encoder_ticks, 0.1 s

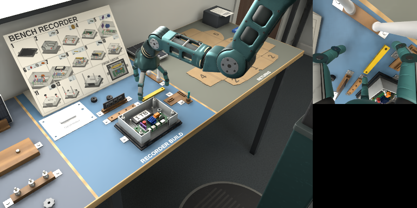R joints -12 9 85 -8 -55 -166, 497 76 829, 0 0 -100, -100 -2 0, 130, tips 0 -61 152, 69 40 153, -68 39 153. Torso joints 773. Base. Camera -182 643 1486, 56 -51 -65, -67 -74 1
1911,2155,3010,1952,1425,154,130,0,-61,152,69,40,153,-68,39,153,773,0,0,2048

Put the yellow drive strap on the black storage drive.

1911,2156,2991,1950,1443,158,130,0,-61,153,70,40,152,-68,40,153,773,0,0,2048
